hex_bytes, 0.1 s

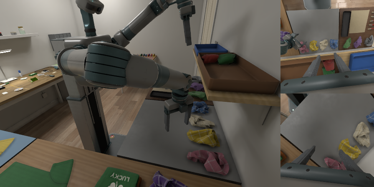R 166 477 543, 3 99 10, 94 -6 33, 104. L 254 97 766, 23 97 3, 21 -8 98, 58. Camera 1377, -2 46 89, 100 5 0

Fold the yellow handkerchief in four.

7FB7D77FB7F28878A93508787FA85680A8027D390C
